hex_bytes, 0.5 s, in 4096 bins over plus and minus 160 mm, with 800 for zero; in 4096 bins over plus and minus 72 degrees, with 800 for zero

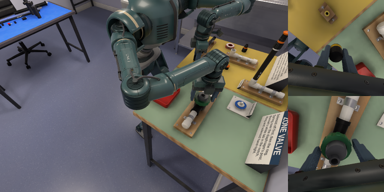R 230 557 431, 0 100 0, 99 0 -12, 78. L 248 526 672, 0 100 0, -7 0 -100, 29. Base. Camera 638, -4 77 63, 100 6 0

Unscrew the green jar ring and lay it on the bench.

7FD7FD7FD7FD8007E278D800800800800800800FFF800800800
